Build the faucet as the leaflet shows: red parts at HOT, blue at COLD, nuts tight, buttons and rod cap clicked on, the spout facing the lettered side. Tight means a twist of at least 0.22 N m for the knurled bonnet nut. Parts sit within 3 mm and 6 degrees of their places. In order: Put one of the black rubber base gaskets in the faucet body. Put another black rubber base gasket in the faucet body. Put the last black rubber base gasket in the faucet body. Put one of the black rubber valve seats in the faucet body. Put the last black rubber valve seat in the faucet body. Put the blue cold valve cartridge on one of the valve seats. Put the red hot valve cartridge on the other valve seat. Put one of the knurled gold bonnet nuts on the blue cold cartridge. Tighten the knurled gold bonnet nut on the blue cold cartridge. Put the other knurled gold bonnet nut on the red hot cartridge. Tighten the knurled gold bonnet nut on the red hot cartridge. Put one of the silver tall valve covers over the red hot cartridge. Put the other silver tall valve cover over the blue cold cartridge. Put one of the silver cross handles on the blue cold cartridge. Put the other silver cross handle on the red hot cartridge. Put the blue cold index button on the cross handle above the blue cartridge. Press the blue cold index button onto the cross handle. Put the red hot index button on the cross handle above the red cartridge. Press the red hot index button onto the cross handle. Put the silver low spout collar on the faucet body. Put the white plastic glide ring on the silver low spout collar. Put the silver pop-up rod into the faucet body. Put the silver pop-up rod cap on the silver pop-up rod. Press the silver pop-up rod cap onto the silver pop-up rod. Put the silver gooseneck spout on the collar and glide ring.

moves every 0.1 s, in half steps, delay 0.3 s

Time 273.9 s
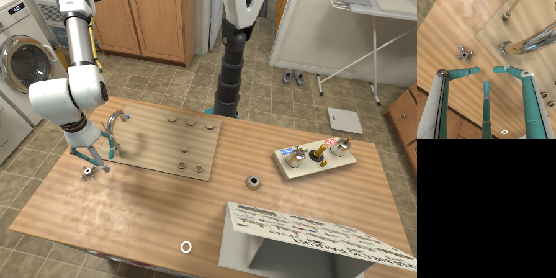C555 R419658335501600501600499509036t500476699i521512699m479512699e421554423

R478518502
R492506503
hold
hold
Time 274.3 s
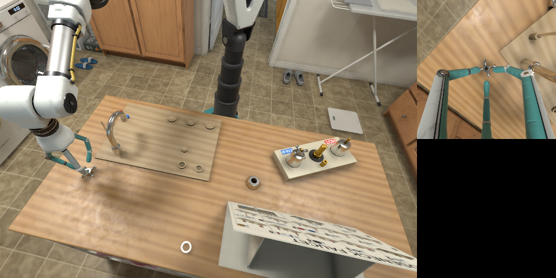C555 R402662334501600500599499516036t500476699i521512699m479512699e423556419

hold
hold
hold
R505496504
hold
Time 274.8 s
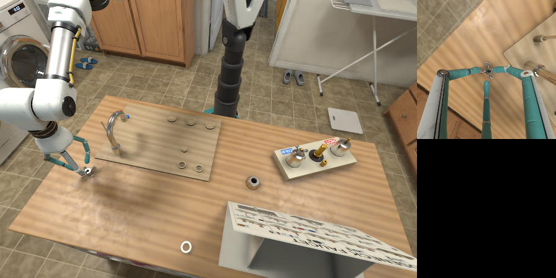C555 R400663334500600500599500516036t500476699i521512699m479512699e424557419

hold
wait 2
R500518506500504500500
R500540506500508500500
R500552506500508500500
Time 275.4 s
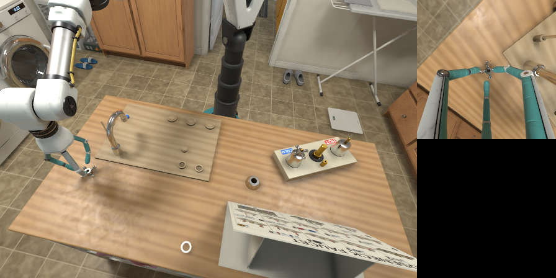C555 R401663334500600500599500516036t500476699i521512699m479512699e424557419

R500546504
R500528504
hold
hold
